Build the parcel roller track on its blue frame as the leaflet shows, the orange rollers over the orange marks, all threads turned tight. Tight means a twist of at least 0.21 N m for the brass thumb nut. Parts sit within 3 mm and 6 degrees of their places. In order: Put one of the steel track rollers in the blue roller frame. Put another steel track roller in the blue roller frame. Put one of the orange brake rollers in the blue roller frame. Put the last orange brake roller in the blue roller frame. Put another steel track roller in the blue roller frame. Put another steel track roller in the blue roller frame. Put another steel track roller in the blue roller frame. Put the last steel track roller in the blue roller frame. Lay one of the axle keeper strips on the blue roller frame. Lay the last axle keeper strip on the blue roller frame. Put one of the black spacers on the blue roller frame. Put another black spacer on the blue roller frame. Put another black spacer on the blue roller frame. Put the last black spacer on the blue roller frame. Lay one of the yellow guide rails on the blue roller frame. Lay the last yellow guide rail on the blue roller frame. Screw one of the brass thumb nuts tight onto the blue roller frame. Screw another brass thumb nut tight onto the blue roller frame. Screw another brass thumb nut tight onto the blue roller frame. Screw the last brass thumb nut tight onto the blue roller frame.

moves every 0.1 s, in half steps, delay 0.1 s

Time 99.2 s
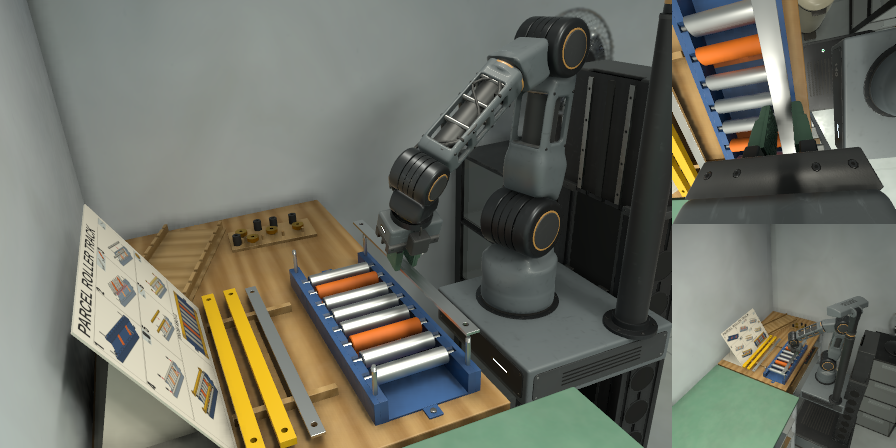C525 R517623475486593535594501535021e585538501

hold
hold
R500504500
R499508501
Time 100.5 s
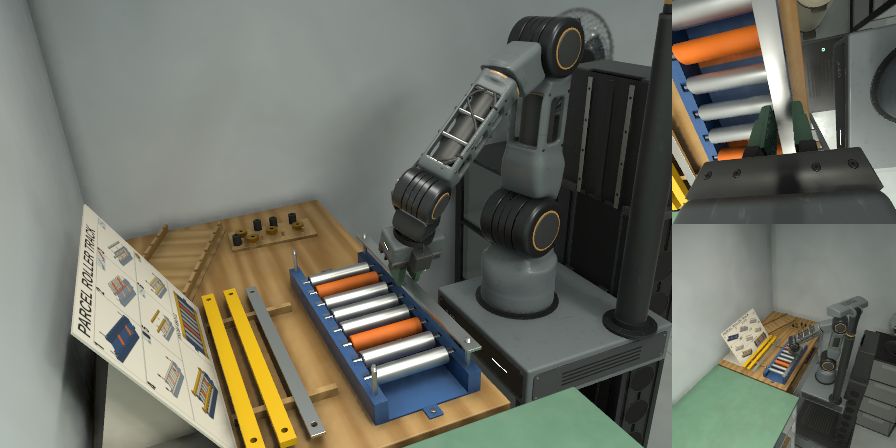C525 R518630475487593535594500535021e582538499

R500522500499500501500
R500534500
R500538500
R500530500
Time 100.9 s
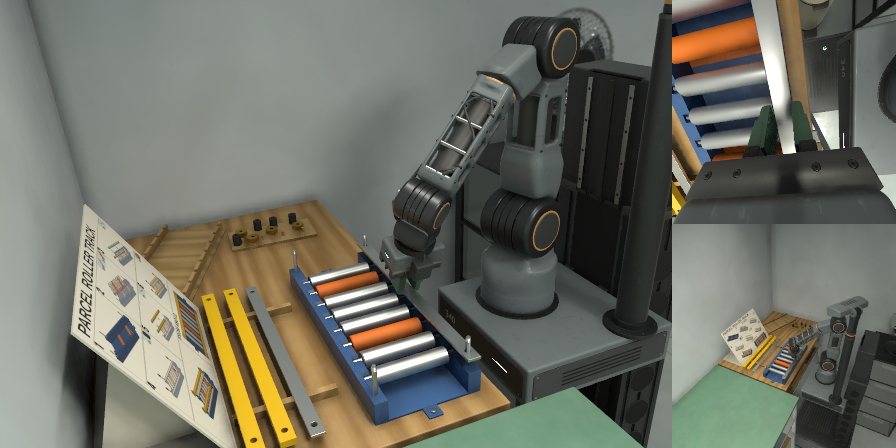C525 R518636475486593534594501535021e580537497

R500518500
R500508500
hold
R501500499500500500500
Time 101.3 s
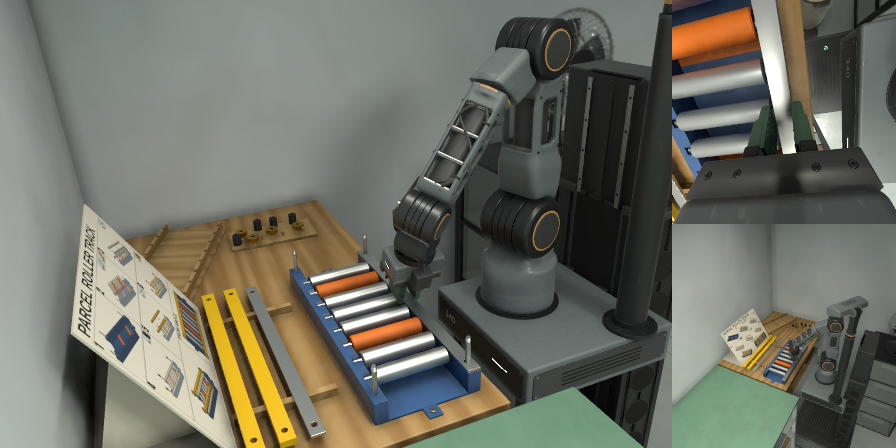C525 R518639475486593535594501535021e576537495

hold
R500500500
R499500501500500500512
hold
R500500500
hold
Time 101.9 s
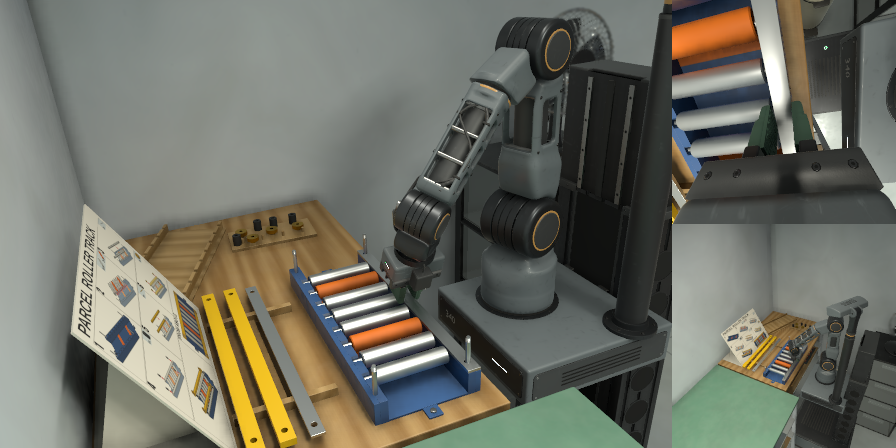C525 R518639475486593535594501535021e576537495

hold
hold
R500496500
R496476498
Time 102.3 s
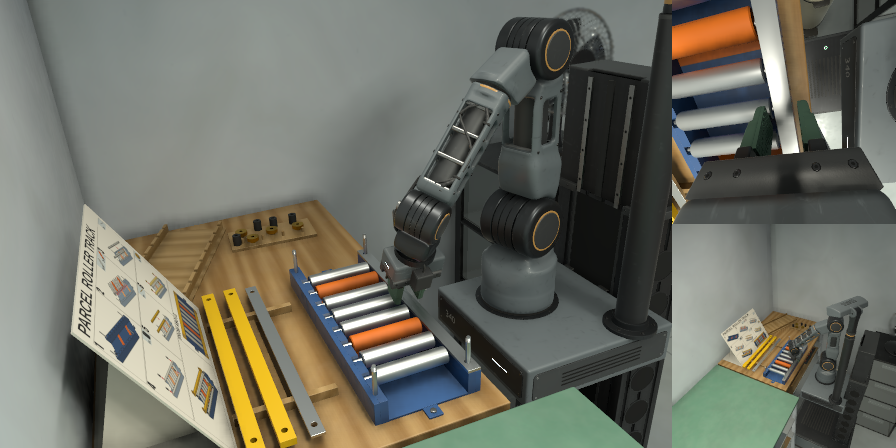C525 R518639475486593535594501535033e576537495

R483456494
R447462482
R409478468
R385492457
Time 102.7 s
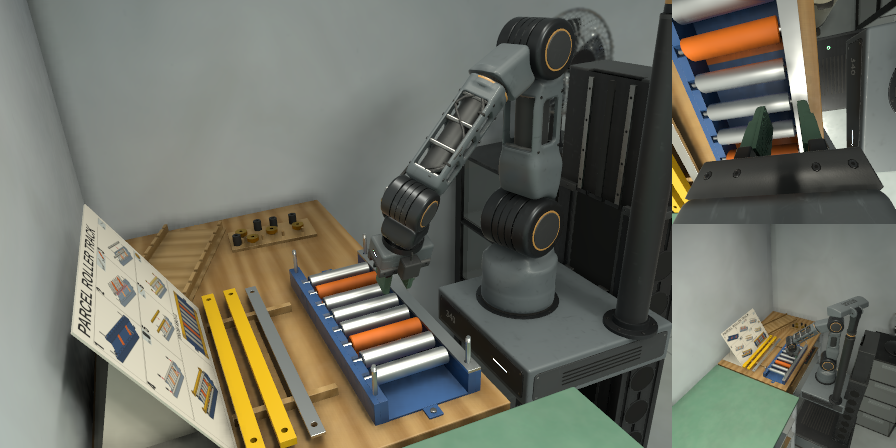C525 R510632472486593534594501535033e576537494

R380498454
R377502454
R375506455
R378512456
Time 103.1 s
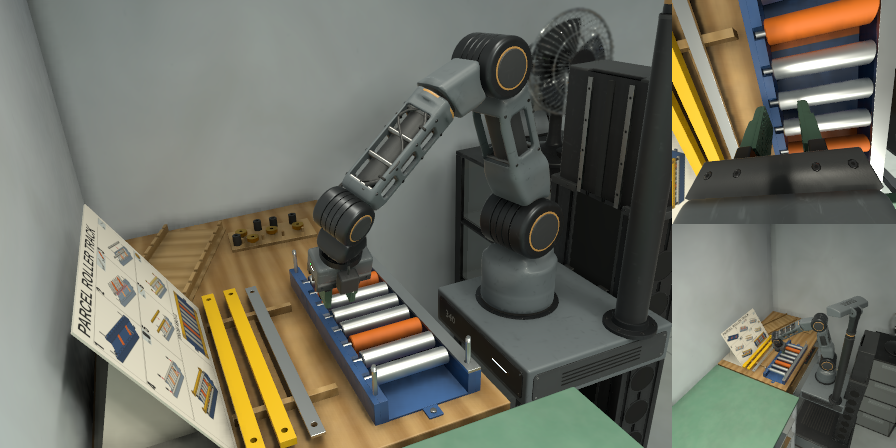C525 R484631462487593535594500534033e556541482

R385518457
R409530465
R437538477
R468526489
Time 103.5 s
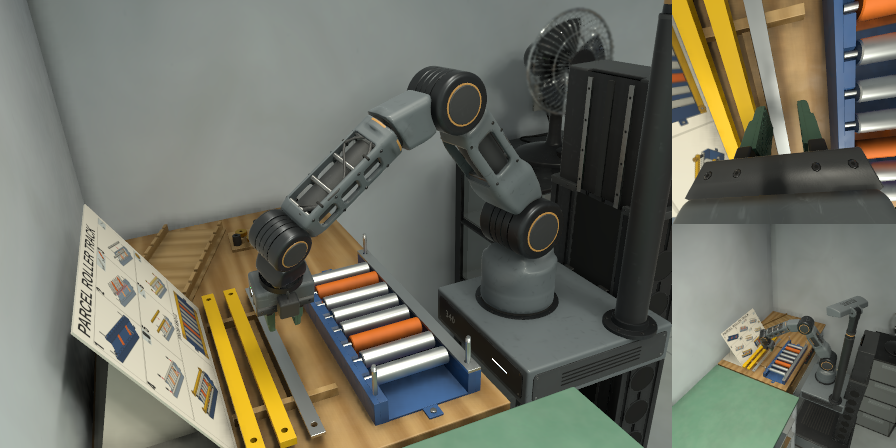C525 R462636454487593535594500534033e536551473

hold
hold
hold
R501516499
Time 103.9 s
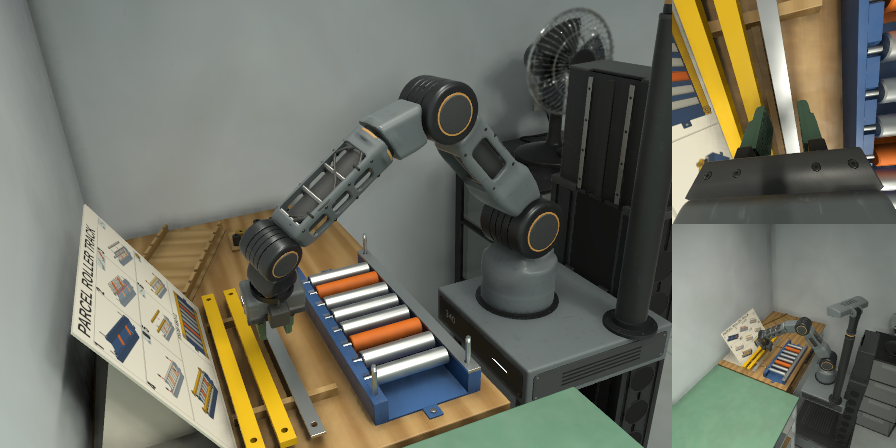C525 R459638453486593535594501535033e532554471

R501530499
R500532497
R500524500
R500512500
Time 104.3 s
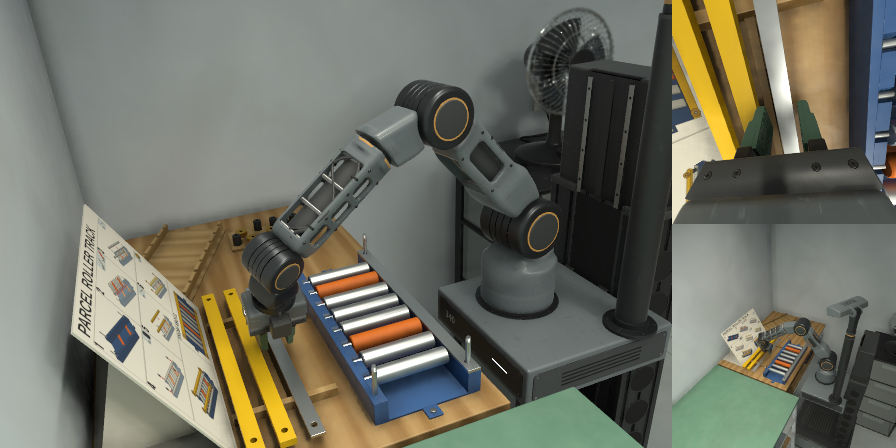C525 R459643453486593535594501535033e531555470

R500504500
R500500500
hold
R500500500500500500467
R500500500
hold
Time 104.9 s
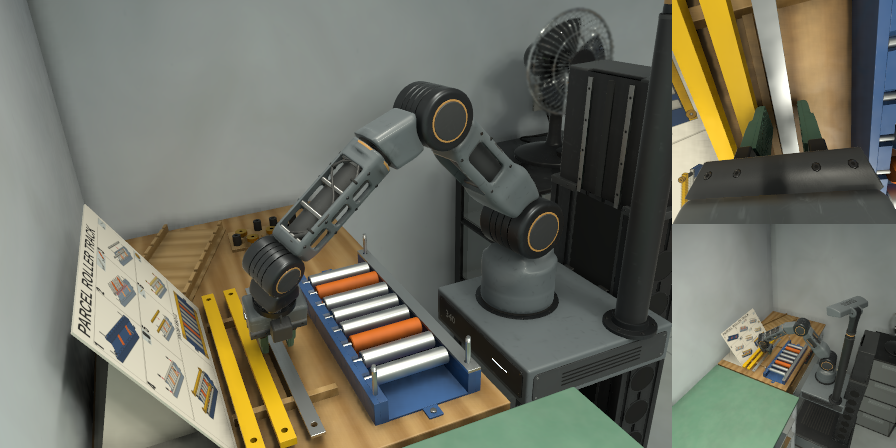C525 R459645453486593535594501535033e530556470

hold
hold
hold
R500496500
R500472500
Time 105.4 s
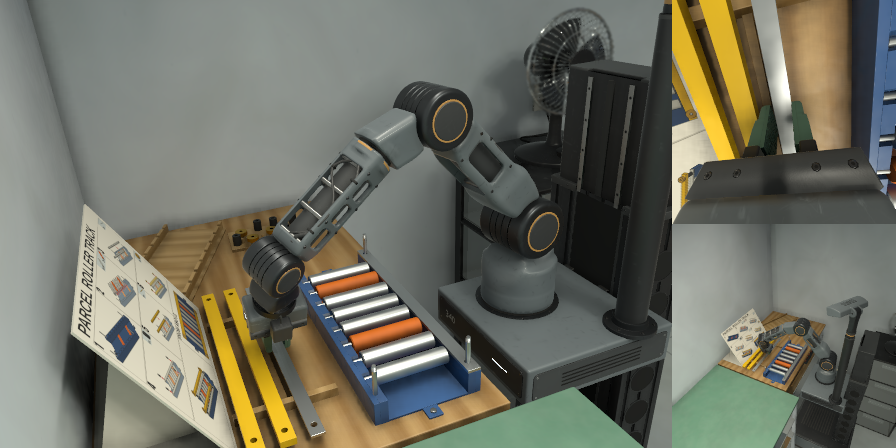C525 R459645453486593535594501535021e530556470

R501444501
R513414505
R531400512
R566418523
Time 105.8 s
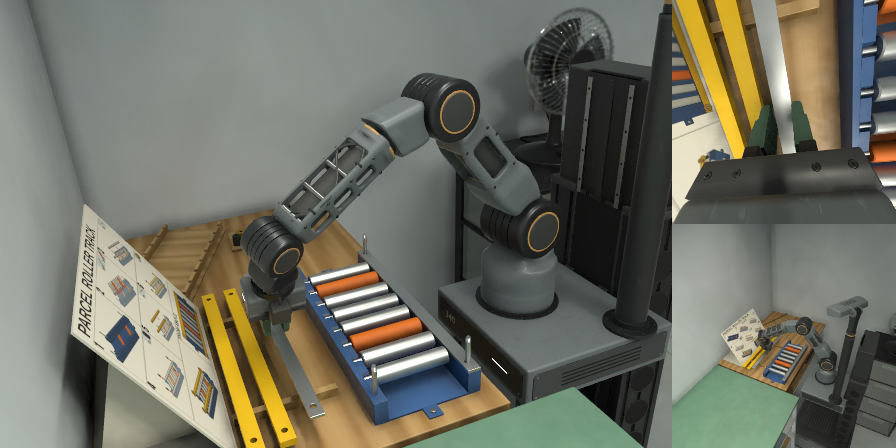C525 R460634453486593535594501535021e535552472

R592454534
R591490532
R570514525
R538516514
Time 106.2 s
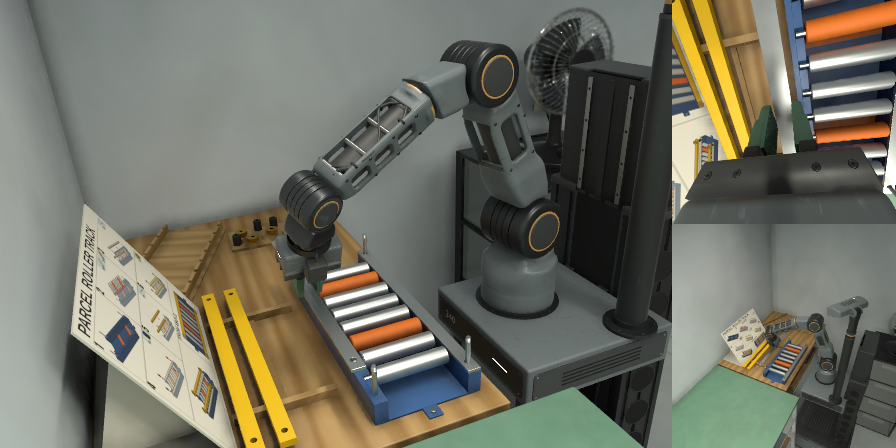C525 R477622460485593534594502535021e551542480

hold
hold
hold
R500504500
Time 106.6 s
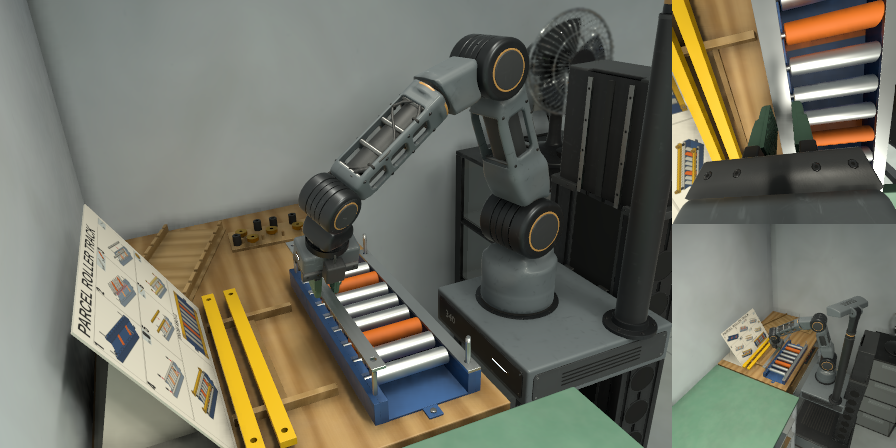C525 R482624461486593535594501535021e554541482

R500510500
R499514501
R500516500
R500518500
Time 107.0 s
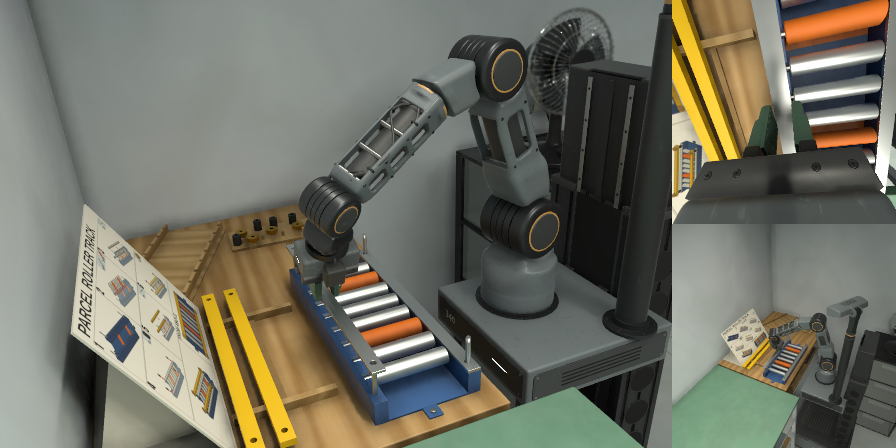C525 R482626461486593535594501535021e554541481

R500516500
R500508500
R500502500
hold
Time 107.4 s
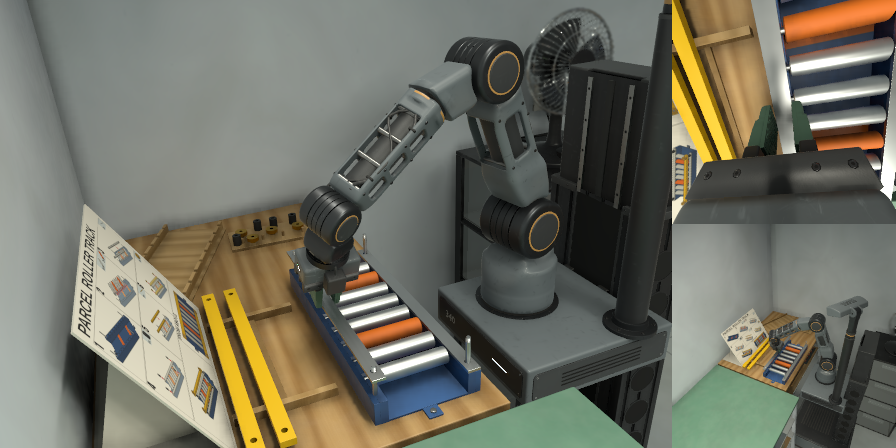C525 R482630461486593535594501535021e552542481

hold
R500512500
R501524501
R501534501
R500536500
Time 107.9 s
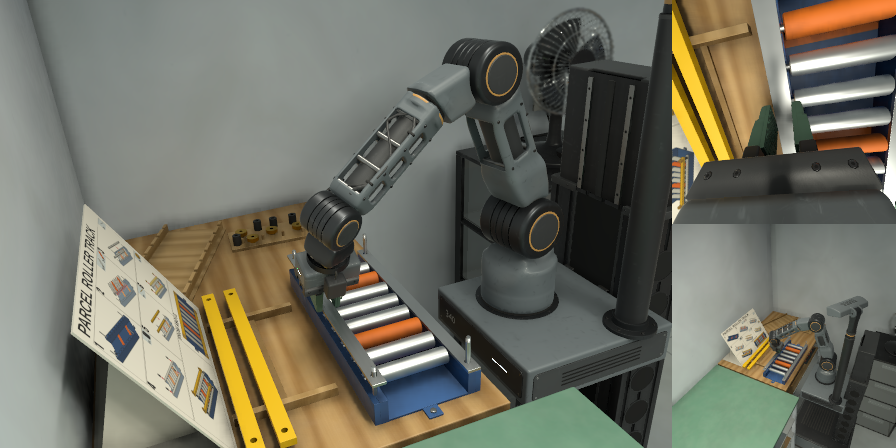C525 R482632461486593535594501535021e551542480

R499528499
R500518500
R503508500
hold
